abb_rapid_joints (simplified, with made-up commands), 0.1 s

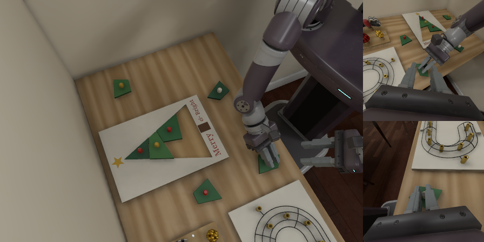R joints -18 18 82 55 84 45 34, 390 80 34, 1 73 -68, 100 0 1, 15. L joints 19 7 32 135 107 47 6, 364 129 171, 48 -58 -66, -76 -65 0, 37. Torso joints 705. Camera 771 122 892, -25 -34 -91, -80 60 0
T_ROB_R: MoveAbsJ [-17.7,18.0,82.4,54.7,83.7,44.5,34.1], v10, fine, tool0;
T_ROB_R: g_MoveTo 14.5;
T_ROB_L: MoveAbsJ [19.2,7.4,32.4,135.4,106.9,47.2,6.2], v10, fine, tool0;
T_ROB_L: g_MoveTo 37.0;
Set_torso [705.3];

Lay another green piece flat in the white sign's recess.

T_ROB_R: MoveAbsJ [-17.5,16.6,82.5,55.6,83.7,44.7,34.4], v60, fine, tool0;
T_ROB_R: g_MoveTo 0.3;
